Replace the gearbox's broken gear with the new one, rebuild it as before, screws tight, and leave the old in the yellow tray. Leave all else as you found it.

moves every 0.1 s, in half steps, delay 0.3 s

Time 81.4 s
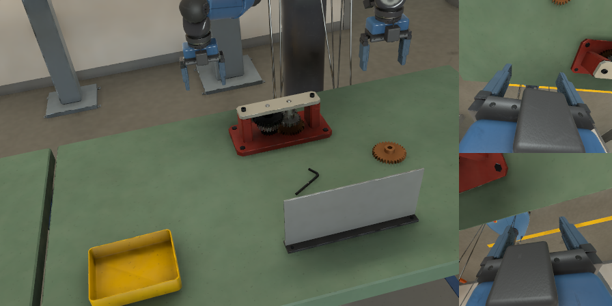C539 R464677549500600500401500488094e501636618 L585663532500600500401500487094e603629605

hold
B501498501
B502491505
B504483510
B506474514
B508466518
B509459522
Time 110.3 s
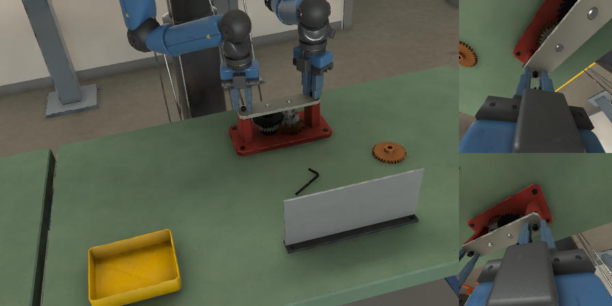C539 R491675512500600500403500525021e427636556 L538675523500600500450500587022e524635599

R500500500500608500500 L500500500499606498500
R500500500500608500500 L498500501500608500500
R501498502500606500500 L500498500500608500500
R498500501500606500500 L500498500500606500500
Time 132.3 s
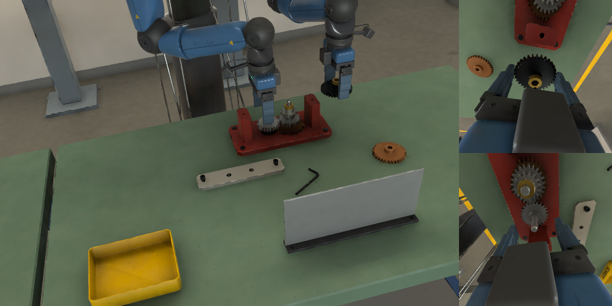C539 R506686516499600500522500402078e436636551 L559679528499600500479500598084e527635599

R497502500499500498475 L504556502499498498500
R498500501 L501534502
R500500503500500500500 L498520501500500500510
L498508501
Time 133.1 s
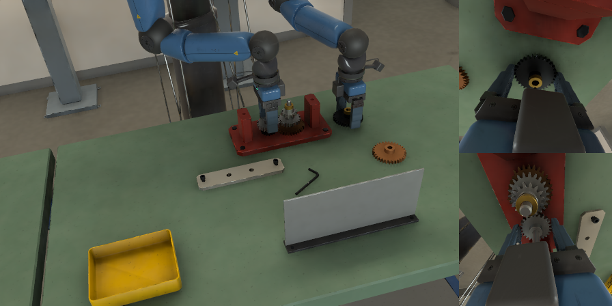C539 R507692516500600500522499402063e435636552 L565701529500600500478500598094e527635599

R500482500 L497466500
R500466500 L492436499
R500450500 L485412497
R500440500 L480404498
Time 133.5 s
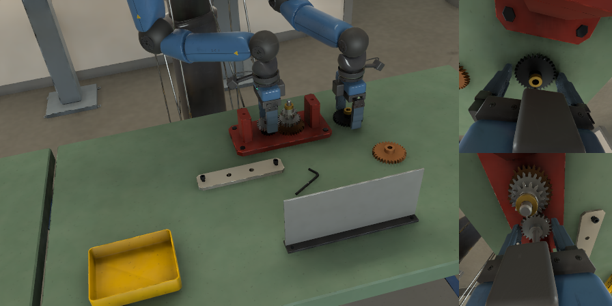C539 R507691516500600500522500402063e435636552 L565699529500600500478500598094e527635600

R500440500 L479408496500500500484
R500450500 L485428497
R500464500 L490454498
R500482500 L496478498
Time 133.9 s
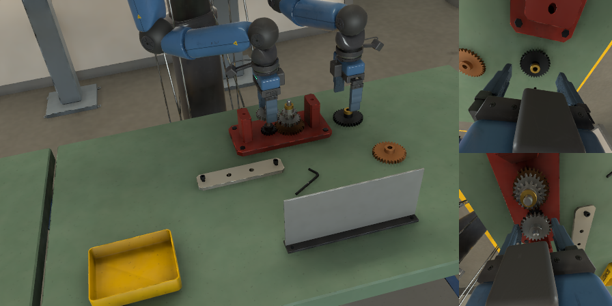C539 R507680516501600500522500402063e437636551 L561680528500600500478500598094e527635599

R500494500
hold
hold
hold
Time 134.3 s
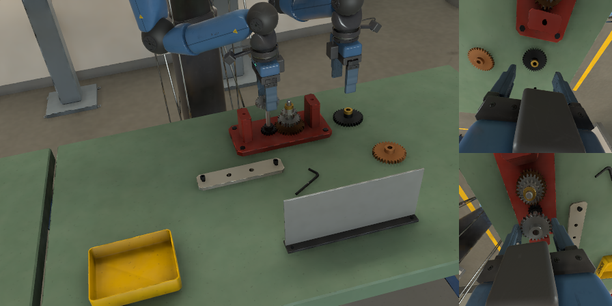C539 R507674516500600500522500402063e438635550 L559672528500600500478500598078e527635598

hold
R492490499 L487502497
R478482495 L468504493500498500500
R450482489 L440508487500494500500
R425486484 L416512483500492500500
R410494481 L403516479500490500500
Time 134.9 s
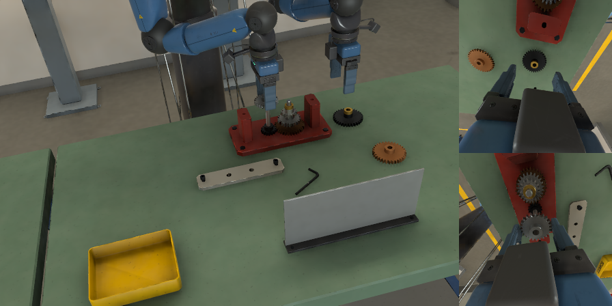C539 R505672515500600500522500402063e436636551 L556672527500600500477500597078e527635598

R404502481 L400522479500490500500
R405518479 L404534481500492500500
R414536480 L414546480498492501500
R430560485 L439556485498494501500
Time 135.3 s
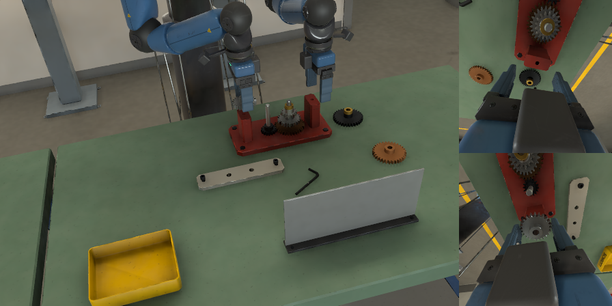C539 R486671511501600500522500402063e425636558 L536676523501600500471500596078e524635599

R447578489 L465562492500496503500
R467588494 L486550496
R482586497 L497530500
R492568496 L500512500
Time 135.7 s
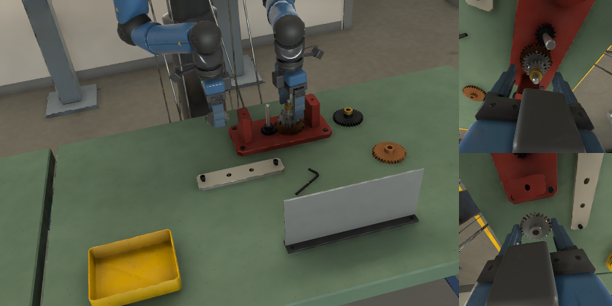C539 R471683508501600500522500402063e418634567 L522688519501600500466500594078e523635599

R497548500500500500500 L501504502500500500475
R500530500
R500518500500500500512
hold
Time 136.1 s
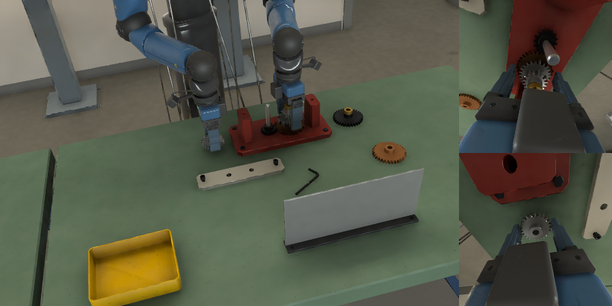C539 R468699507500600500522500402063e417634569 L522692519500600500466500594078e523635599

R500502500
hold
R500498500 L498498501
R501484502 L500492500
